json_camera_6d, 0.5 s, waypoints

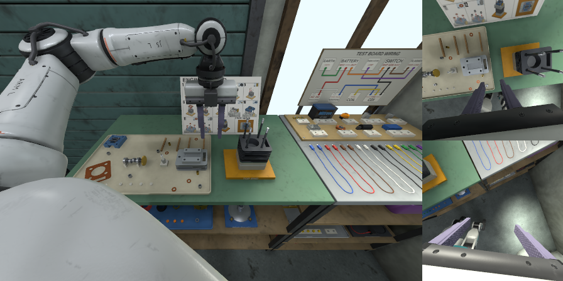R 438 137 157, 0 74 67, 83 38 -42, 128. L 0 -22 463, 1 74 67, 100 -1 0, 44. Base. Head 34 42. Camera 505, 0 -74 -67
{"right": {"position": [0.438, 0.137, 0.157], "rotation": [0.560, -0.552, 0.617, 0.828, 0.376, -0.415], "gripper": 0.128}, "left": {"position": [0.000, -0.022, 0.463], "rotation": [-0.007, -0.672, 0.741, 1.000, -0.010, 0.000], "gripper": 0.044}, "base": [0.000, 0.000, 0.000], "head": [0.593, 0.731]}

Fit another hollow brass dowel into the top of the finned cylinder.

{"right": {"position": [0.438, 0.137, 0.157], "rotation": [0.560, -0.553, 0.617, 0.828, 0.375, -0.416], "gripper": 0.128}, "left": {"position": [-0.055, 0.080, 0.537], "rotation": [-0.006, -0.670, 0.743, 1.000, -0.007, 0.003], "gripper": 0.022}, "base": [0.000, 0.000, 0.000], "head": [0.593, 0.731]}
